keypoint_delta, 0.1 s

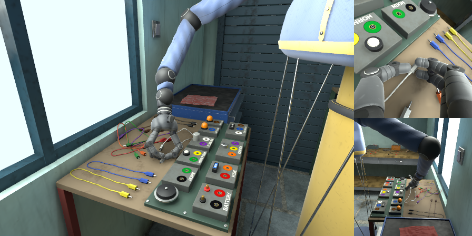R -47 440 706, 2 75 -66, -94 -21 -26, 9, tips 0 -16 159, 15 13 160, -15 17 160. Base. Camera 453, 0 36 93, 100 -1 0

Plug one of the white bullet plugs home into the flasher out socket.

R501502500494498498508502502t500504500i500495500m500495500 B500500500
